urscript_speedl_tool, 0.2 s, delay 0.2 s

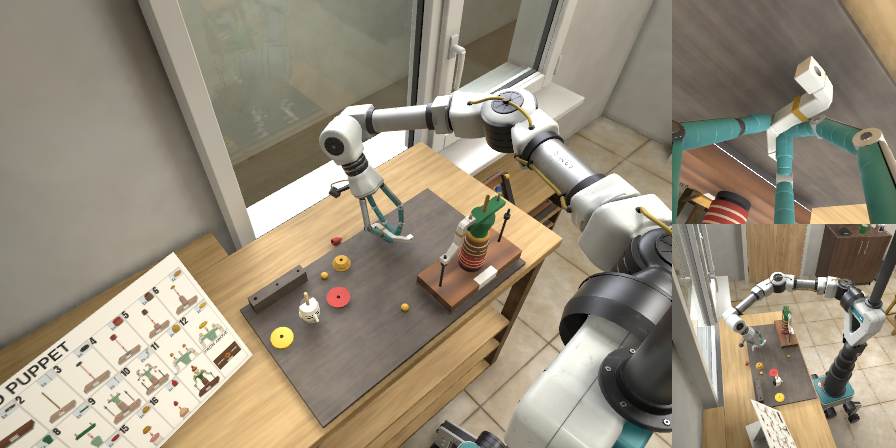R 84 903 724, 41 87 -28, 56 0 83, 5, tips 0 -19 198, 4 2 200, -3 2 200. Base. Camera 950, -5 76 65, 100 7 0

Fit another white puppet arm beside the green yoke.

speedl(in_tool([-0.003, -0.002, -0.015, 0.00, 0.00, 0.00]), a=5)
rq_move(223)
set_thumb([0.000, 0.000, 0.000])
set_index([0.000, 0.000, 0.000])
set_middle([0.000, 0.000, 0.000])
set_base([0.000, 0.000, 0.00])
